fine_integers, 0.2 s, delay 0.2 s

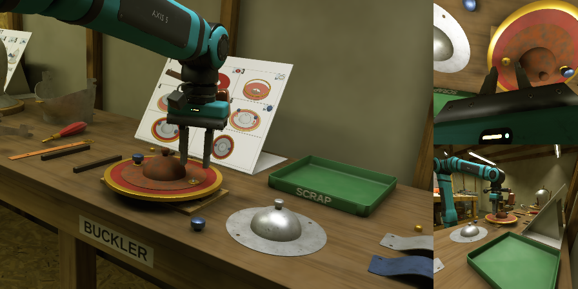R 511 217 84, 0 0 -100, -65 76 0, 35. Camera 58 -403 342, 61 74 -28, 79 -61 7
51126,21739,8403,10824,-29461,54,3525

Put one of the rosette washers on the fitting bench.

51093,21772,5229,10975,-29477,1,3525
